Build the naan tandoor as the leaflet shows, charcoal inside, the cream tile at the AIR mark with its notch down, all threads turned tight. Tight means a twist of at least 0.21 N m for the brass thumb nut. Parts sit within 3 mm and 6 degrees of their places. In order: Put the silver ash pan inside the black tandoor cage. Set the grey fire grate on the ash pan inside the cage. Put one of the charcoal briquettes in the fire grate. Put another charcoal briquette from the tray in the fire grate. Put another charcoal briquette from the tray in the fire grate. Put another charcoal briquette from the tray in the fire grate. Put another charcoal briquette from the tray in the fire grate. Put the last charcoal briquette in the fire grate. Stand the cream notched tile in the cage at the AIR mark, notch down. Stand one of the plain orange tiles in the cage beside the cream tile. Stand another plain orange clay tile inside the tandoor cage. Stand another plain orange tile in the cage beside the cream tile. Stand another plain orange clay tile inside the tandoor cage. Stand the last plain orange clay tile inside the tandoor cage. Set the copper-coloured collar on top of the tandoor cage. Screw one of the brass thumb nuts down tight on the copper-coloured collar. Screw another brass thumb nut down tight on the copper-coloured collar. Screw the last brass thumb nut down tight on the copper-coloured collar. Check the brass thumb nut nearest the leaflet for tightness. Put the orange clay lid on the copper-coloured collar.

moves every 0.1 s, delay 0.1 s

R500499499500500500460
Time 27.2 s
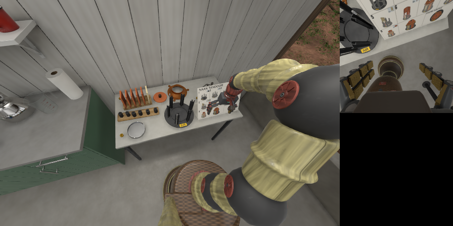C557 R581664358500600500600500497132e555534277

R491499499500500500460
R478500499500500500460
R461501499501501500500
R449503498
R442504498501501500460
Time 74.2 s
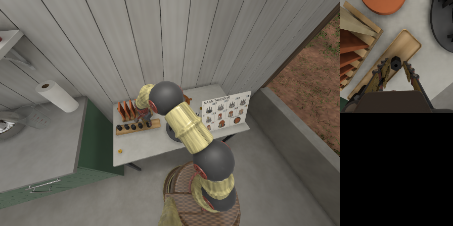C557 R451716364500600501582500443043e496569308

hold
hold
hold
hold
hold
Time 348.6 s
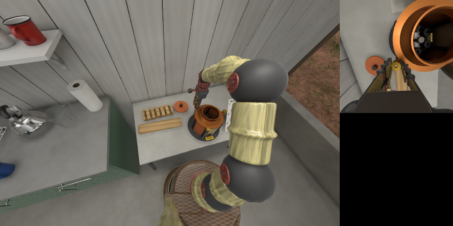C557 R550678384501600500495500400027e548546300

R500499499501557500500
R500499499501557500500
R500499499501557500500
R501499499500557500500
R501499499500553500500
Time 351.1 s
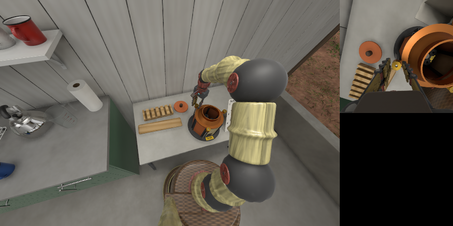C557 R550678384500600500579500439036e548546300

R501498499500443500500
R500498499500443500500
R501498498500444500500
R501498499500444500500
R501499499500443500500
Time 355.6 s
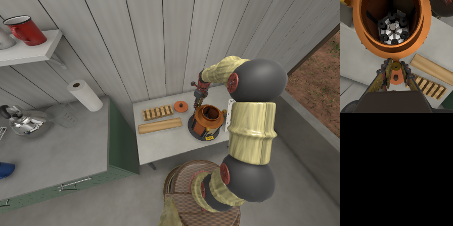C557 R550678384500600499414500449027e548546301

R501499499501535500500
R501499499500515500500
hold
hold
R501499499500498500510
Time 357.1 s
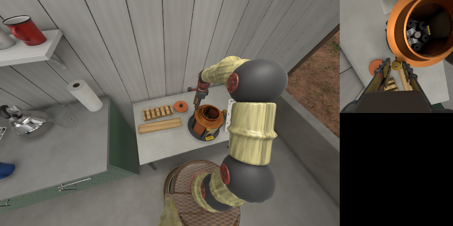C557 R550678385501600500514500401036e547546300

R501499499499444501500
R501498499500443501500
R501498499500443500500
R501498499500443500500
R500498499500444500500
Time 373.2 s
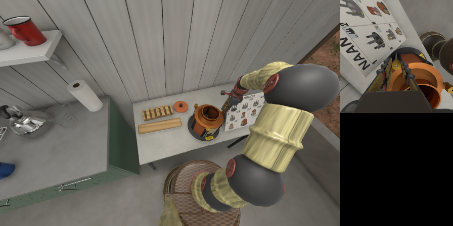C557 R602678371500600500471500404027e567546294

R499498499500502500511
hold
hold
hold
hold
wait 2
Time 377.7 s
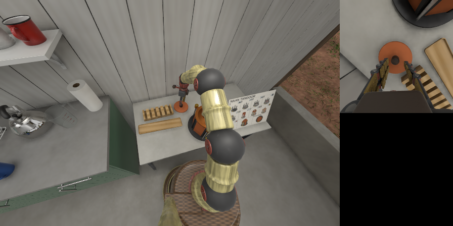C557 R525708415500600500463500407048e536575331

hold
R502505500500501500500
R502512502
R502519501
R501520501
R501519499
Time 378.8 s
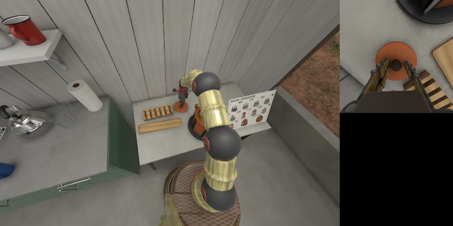C557 R525719415500600500463500407048e536582335

hold
hold
hold
hold
hold
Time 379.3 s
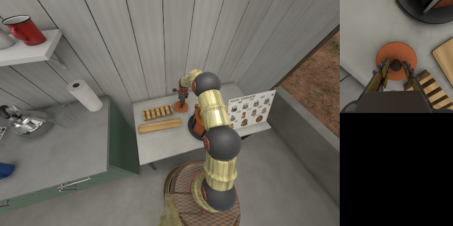C557 R525719415500600500462500408032e536582335

hold
hold
hold
hold
R501486499
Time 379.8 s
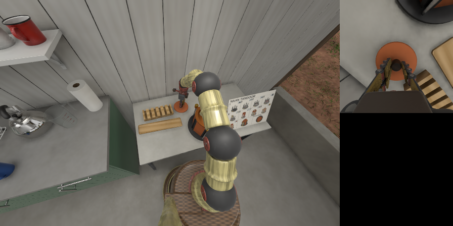C557 R525719415500600500462500408031e536582335

R501472499
R501453500
R502443497
R504438496
R505439494
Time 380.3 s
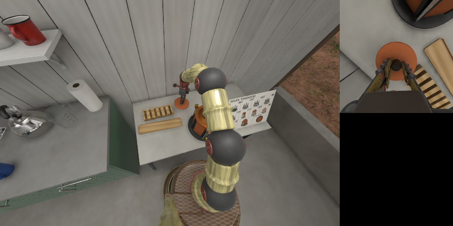C557 R526699415500600500462500408031e537570328

R507441492
R509441491
R513442486
R516444482
R520446478
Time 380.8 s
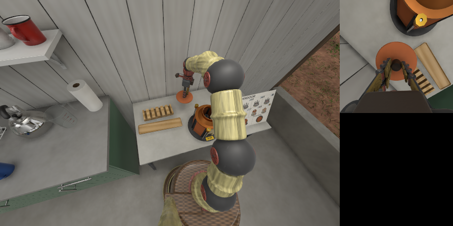C557 R531672409500600500462500408031e540555315

R524451474
R529458469
R532465464
R535473461
R537480458
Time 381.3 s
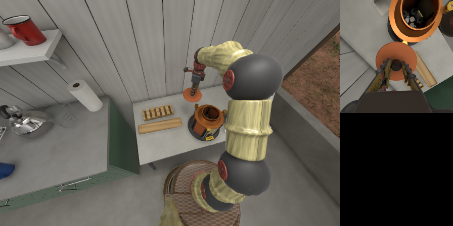C557 R544653394500600501462500408031e545542297

R539486457499500499500
R539490456
R539493456
R539497456
R538504458
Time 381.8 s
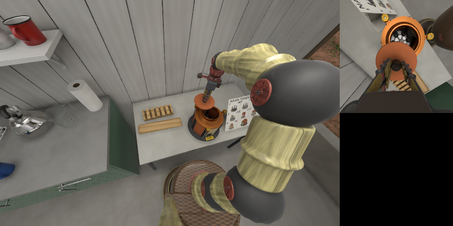C557 R563650373500600500462500408031e550535279

R533512463
R522518475
R510520489
R503513497
R500504499
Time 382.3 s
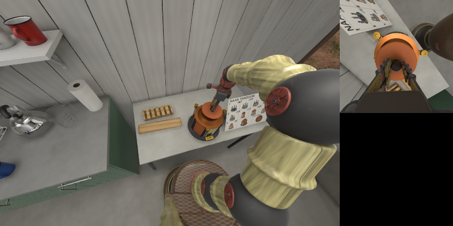C557 R572659363500600499462500408031e552535276

hold
hold
hold
hold
hold
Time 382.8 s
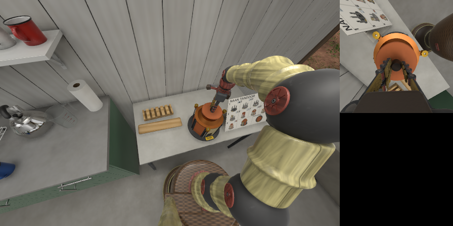C557 R572658363501600500462500408031e552535276

R500498499
R500498499
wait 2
R500498499
R499500498
R499503498
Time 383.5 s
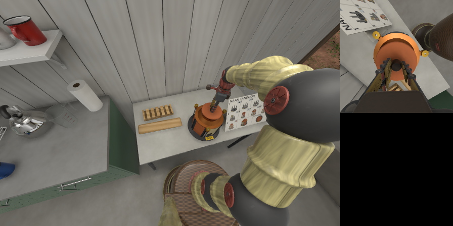C557 R572659363501600500462500408031e552535276

R500504498
R501503499
R501503499
R500503499
R500503498
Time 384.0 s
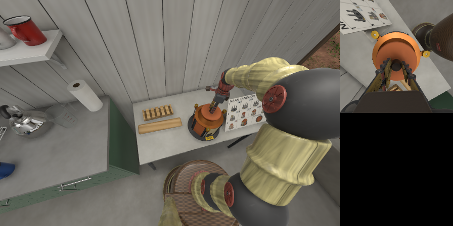C557 R572662363501600500462500408031e552536277

R500502499
hold
hold
R500497499
hold
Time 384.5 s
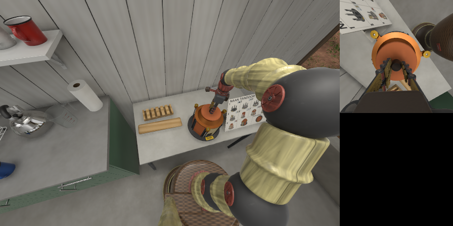C557 R572663363501600500462500408031e553536278

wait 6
R500498499500500500517
hold
hold
hold
hold
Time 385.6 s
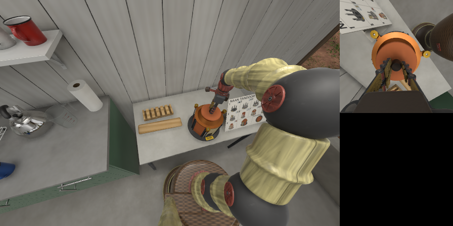C557 R572663363501600500462500408032e552536278

hold
hold
hold
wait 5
R501498498
hold
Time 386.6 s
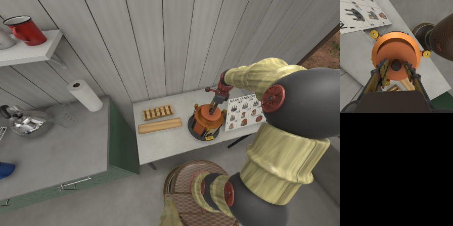C557 R572663363501600500462500408048e552536278

hold
R500499499
hold
R500497499
R500488499
R500478498500500500540
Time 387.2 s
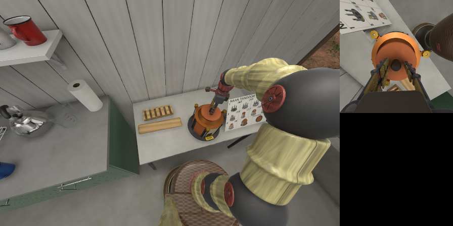C557 R572662363501600499462500408048e552536277

R499464494500500500540
R498457487500500500540
R496456476500500500540
R493462465500500500540
R492467460500500500540
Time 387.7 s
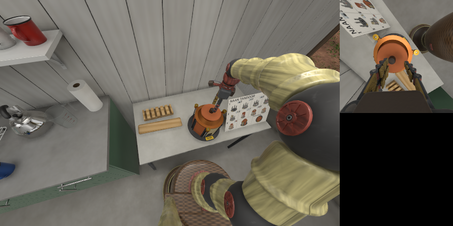C557 R570643354501600500462501408057e549531261

R492471461499500500540
R494478468499500500540
R496485478499500501540
R498493489499500501540
R500497496499500500540
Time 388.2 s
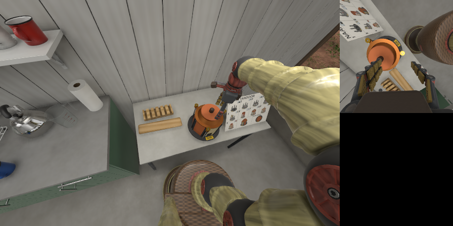C557 R567633342501600500462501408101e545529246

hold
hold
hold
hold
hold
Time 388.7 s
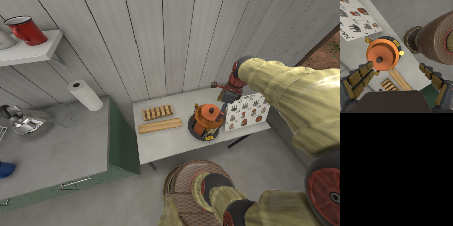C557 R567633341501600500462500408132e545529245

hold
hold
hold
hold
hold
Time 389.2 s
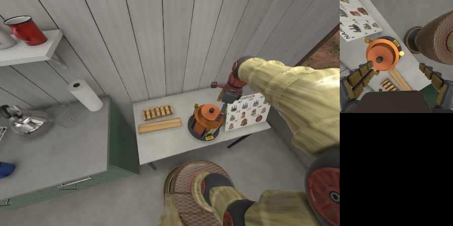C557 R567633341501600500462500408132e545529246

hold
hold
hold
hold
hold
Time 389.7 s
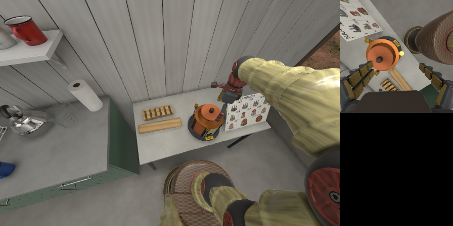C557 R567633341501600500462500408132e545529246

done
